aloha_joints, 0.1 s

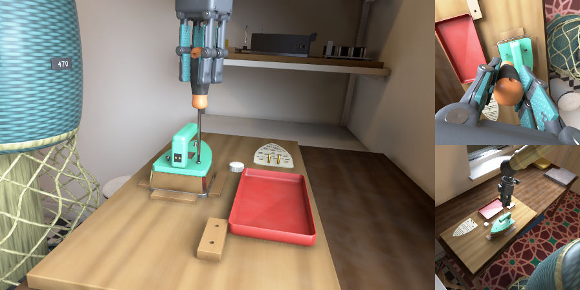R joints 157 7 20 120 -21 -43 143, 602 -101 238, 0 0 -100, -93 36 1, 31. Torso joints 547. Camera 798 -593 280, -29 90 -31, 94 32 5
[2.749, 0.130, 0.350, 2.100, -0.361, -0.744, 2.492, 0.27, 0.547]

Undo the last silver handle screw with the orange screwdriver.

[2.745, 0.128, 0.348, 2.101, -0.361, -0.739, 2.491, 0.19, 0.547]
